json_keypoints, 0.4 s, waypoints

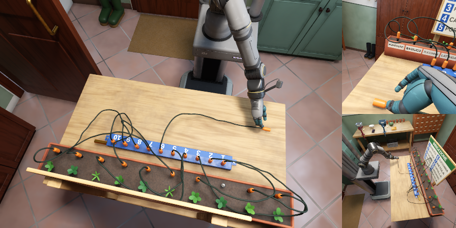R 469 248 58, 15 54 -83, 97 -24 2, 12, tips 13 22 105, 12 56 106, 5 36 62. Base. Camera 871 -19 892, -40 -13 -91, -21 98 -4
{"arm": {"points": [451.3, 183.8, 157.3, 453.9, 252.0, 57.3, 485.1, 244.2, 58.0], "thumb": [13.1, 21.5, 104.6], "index": [12.5, 56.3, 105.5], "middle": [4.8, 36.3, 61.9]}, "base": [0.0, 0.0, 0.000]}

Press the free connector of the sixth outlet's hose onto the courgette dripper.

{"arm": {"points": [449.9, 180.8, 141.7, 452.0, 251.4, 43.4, 483.4, 243.1, 43.4], "thumb": [13.1, 20.9, 104.4], "index": [12.1, 56.4, 105.4], "middle": [4.7, 36.4, 62.1]}, "base": [0.0, 0.1, 0.000]}
